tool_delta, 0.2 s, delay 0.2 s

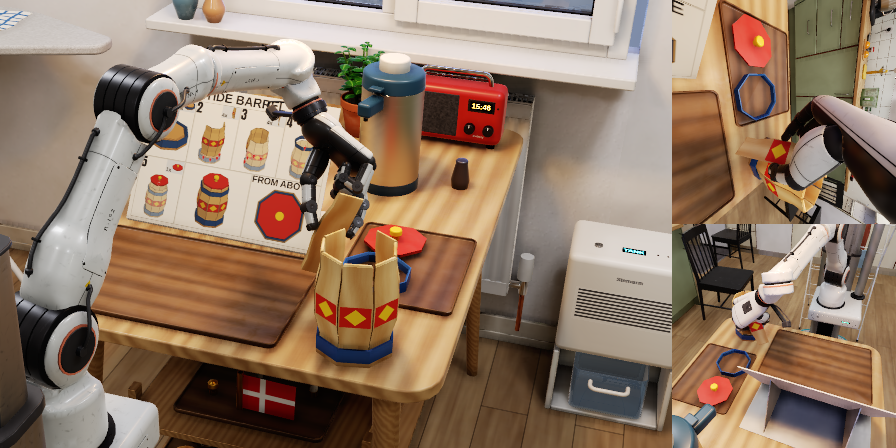R 24 860 1620, -12 78 -62, 93 30 20, 32, tips 22 31 176, 21 103 178, 9 64 88, -14 60 79, -31 59 72. Base. Camera 1772, 2 47 88, 100 -4 0

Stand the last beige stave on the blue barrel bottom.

R457538522495476540485t500513498i502486498m500500500r500500500l501500500 B500500500
